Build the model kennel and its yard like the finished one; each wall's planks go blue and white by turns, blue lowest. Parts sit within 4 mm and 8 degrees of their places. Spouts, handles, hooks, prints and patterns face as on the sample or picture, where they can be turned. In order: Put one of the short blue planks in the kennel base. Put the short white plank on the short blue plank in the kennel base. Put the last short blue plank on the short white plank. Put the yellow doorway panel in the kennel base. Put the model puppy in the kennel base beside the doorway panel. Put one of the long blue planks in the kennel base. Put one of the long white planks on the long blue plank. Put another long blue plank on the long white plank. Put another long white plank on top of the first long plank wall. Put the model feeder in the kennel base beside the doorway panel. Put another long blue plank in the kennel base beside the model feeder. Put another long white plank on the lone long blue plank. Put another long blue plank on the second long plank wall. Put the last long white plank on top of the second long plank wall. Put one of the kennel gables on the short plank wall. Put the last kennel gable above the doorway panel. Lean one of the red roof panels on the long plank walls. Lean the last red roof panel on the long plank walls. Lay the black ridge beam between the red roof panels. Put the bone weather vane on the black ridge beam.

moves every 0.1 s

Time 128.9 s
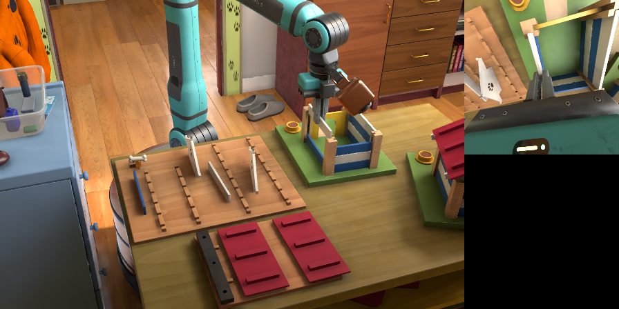C535 R551685548501600498597499525005

R500520500
R500528500
R500533501
R499533501
R499525501
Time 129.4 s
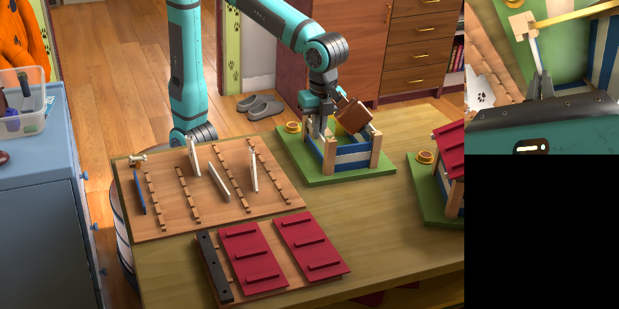C535 R551697548500600500597500525005

R499515500500500500512
hold
hold
R499499501
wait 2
R499491501
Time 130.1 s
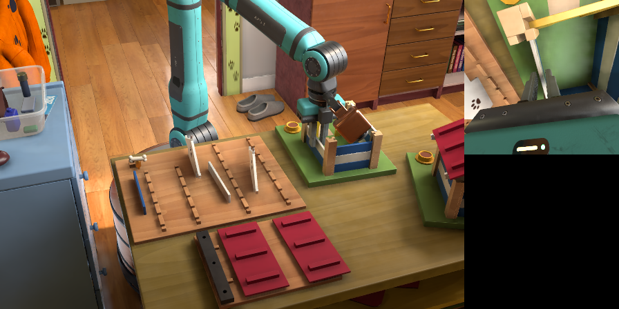C535 R551701548500600500597500525017

R498481500
R494466499
R488455496
R476450493500499500500
R465452489
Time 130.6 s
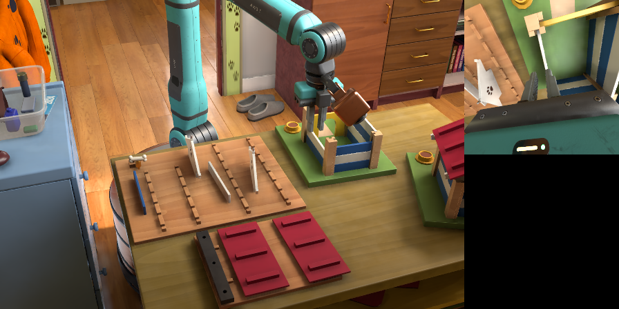C535 R547687546500600500597500525017

R453461485
R446470482500499500500
R442481480
R440487480
R439494480
